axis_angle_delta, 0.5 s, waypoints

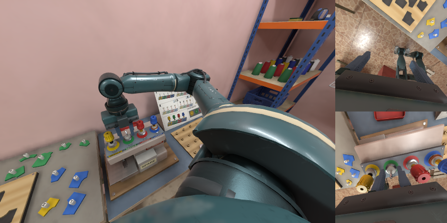R 402 -199 996, -1 1 -100, -34 -94 0, 33. L 323 329 1112, 0 0 -100, 0 -100 0, 110. Base. Head -51 37. Camera 84 -68 1340, 50 -62 -60, -78 -63 0

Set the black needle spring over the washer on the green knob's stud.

right position: 0.0 -0.2 6.1; rotation: -0.01 -0.79 -0.61 0.4
left position: -0.1 -0.1 0.0; rotation: 0.75 -0.66 -0.04 0.1
head: 0.1 0.0
